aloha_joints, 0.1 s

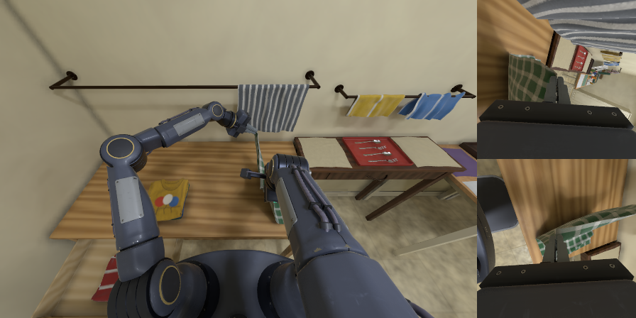R joints -112 42 -101 128 28 46 -93, 339 -98 1110, 35 4 -94, 94 -7 35, 2. L joints 12 61 57 68 -32 44 48, 633 -70 1130, 26 -76 -60, 19 -57 80, 2. Torso joints 587. Base. Head 0 49. Camera 51 0 1598, 66 0 -75, 0 -100 0
[0.206, 1.063, 0.999, 1.185, -0.565, 0.766, 0.838, 0.02, -1.961, 0.735, -1.761, 2.236, 0.496, 0.804, -1.623, 0.02, 0.587, 0.000, 0.000, 0.000, 0.000, 0.851]

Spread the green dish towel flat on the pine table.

[0.242, 1.080, 1.002, 1.180, -0.567, 0.812, 0.783, 0.00, -1.919, 0.714, -1.625, 2.250, 0.494, 0.726, -1.552, 0.00, 0.586, 0.000, 0.000, 0.000, -0.002, 0.851]
